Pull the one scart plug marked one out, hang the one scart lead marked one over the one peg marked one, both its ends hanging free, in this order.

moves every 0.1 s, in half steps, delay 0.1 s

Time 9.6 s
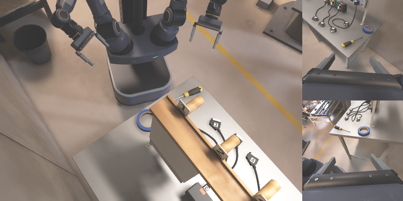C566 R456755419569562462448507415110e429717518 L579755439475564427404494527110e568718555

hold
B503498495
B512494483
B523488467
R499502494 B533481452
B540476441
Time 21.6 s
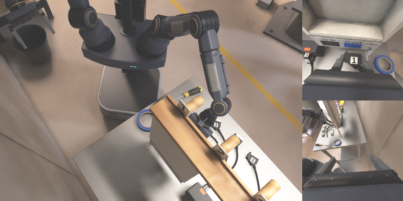C566 R405708403549562439419507442110e419670505 L548761316444571457438500579052e561682408

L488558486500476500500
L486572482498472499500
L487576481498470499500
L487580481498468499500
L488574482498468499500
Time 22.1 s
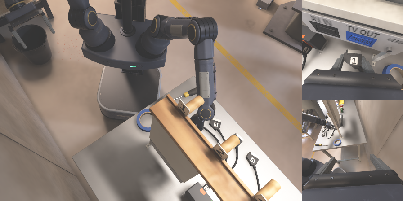C566 R405708403549562439419507442110e419670505 L545779311456571444421500562052e560685403

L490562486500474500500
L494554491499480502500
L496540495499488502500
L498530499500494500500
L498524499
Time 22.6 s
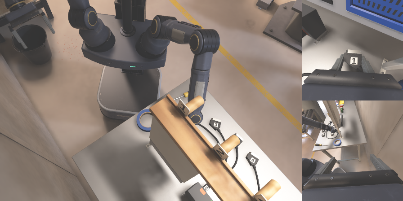C566 R405708403549562439419507442110e419670505 L543795308467571437411500546052e564694397

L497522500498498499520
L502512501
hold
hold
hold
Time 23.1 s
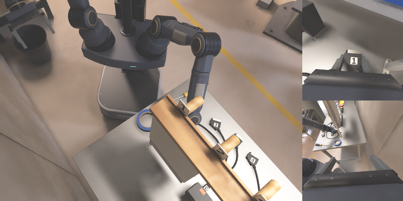C566 R405708403549562439419507442110e419670505 L542798308469571437411500545056e566696395

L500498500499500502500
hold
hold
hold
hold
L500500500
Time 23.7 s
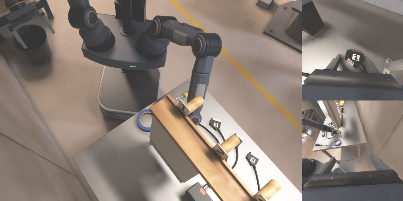C566 R405708403549562439419507442110e419670505 L542798308468571437411500545072e566697395

hold
hold
hold
L503484502
L507464505
